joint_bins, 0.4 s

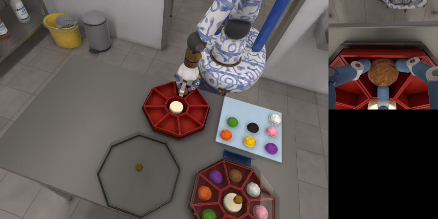R joints -6 16 -40 143 31 22 -119, 317 -148 36, 9 -3 -100, 52 85 2, 42, tips 0 -29 147, 25 14 146, -25 14 146. Torso joints 534. Base. Camera 937 -99 757, -55 -11 -83, -30 95 7

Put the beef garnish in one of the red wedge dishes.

131 130 131 128 132 127 125 79 128 123 129 134 131 130 122 132 130 128 128 128 128
